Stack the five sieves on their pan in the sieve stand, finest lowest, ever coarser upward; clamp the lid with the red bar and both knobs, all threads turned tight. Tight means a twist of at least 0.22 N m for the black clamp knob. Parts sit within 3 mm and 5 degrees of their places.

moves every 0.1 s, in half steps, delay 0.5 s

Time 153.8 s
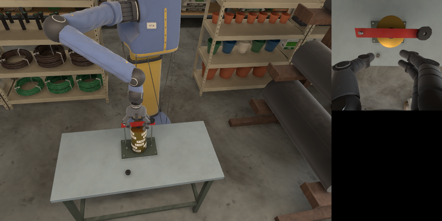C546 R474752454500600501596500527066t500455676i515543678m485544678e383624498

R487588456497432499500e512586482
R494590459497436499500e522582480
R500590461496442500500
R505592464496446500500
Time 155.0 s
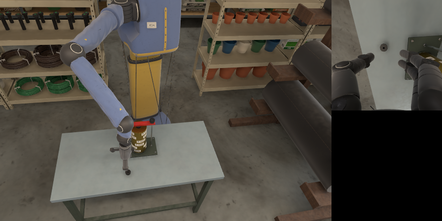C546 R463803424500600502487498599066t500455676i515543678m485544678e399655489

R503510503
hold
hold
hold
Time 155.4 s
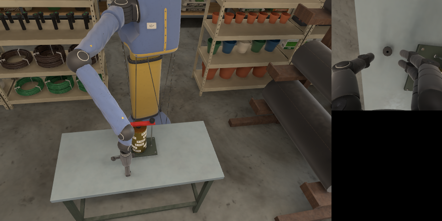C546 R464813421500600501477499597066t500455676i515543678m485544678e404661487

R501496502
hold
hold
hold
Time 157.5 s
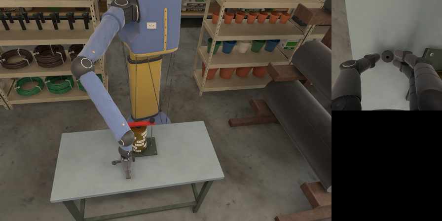C546 R464824422500600501476499597027t500475677i515525678m485524679e407672488

Rt500523490i500481493m500481493
hold
hold
R500480504
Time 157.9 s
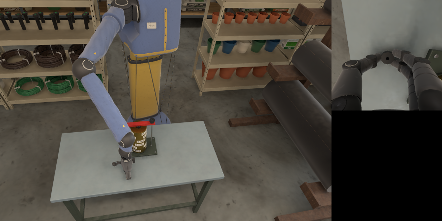C546 R464826421500600501476499597023t500477676i515523678m485521678e407673488

R497460510498498501500
R491438521
R483424533500496500500
R477418546502490499500
R470416555502486499500
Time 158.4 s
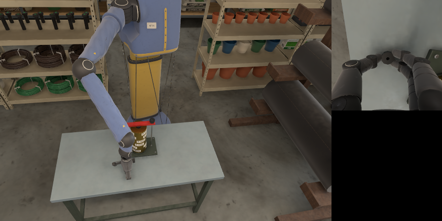C546 R464826422500600501476499597022t500477675i515522678m485521677e406672488

R469416558502478499500e438442518
R471414557503470501500
R474410553503460501500
R477408550503450501500e442458527
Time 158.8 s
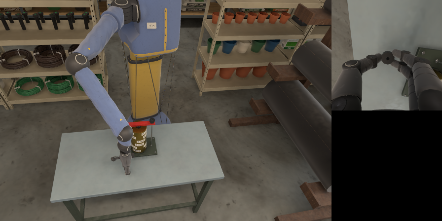C546 R461813426500600500473500596022t500477675i515522678m485521677e394661490

R479404545502438499500e443466529
R481404540503428501500e457460526
R488402535503420501500e468448523
R494404533503414501500e478452520
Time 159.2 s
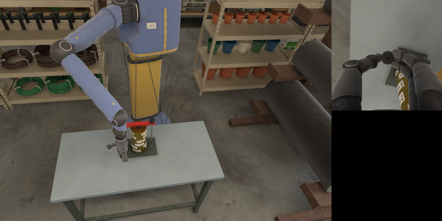C546 R454795439500600499455501589022t500477675i515522678m485521677e379648496

R497406529503410501500e481448518
R500416532503410501500e487454516
R501424536503410501500e489460515
R505434539503412501500e489462515
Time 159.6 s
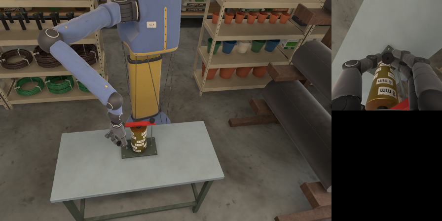C546 R450775448500600499418501557022t500477675i515522678m485521677e367638503

R507448540500420500500e493470514
R513460542500426500500e494478511
R513474542503436501500e498486505
R512488540503446501500e499492503
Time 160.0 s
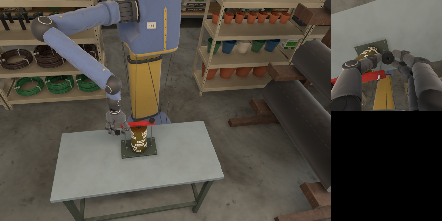C546 R449756454500600499400500493022t500477675i515522678m485521677e362627508

R510502537503456501500e498498501
R510510530500466500500e499506498
R506514521500480500500e499508498
R503514512502492499500
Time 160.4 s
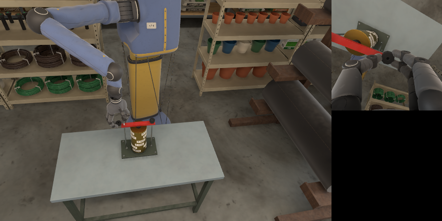C546 R450746463500600499421500438022t500477675i515522678m485521677e360621511

R503508507
hold
R501496504
hold
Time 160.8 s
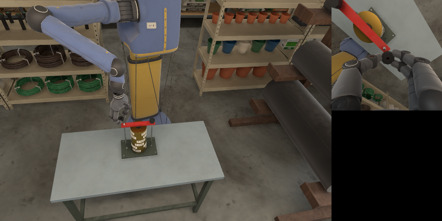C546 R452747470500600500444500417022t500477675i515522678m485521677e361621511

hold
hold
hold
Rm500482494
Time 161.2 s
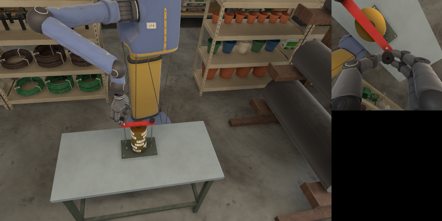C546 R452749470500600501445501416022t500477675i515522678m485521677e361622510

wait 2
R507498501
R513502499
R514504497
R514504497498500501500
R510504498
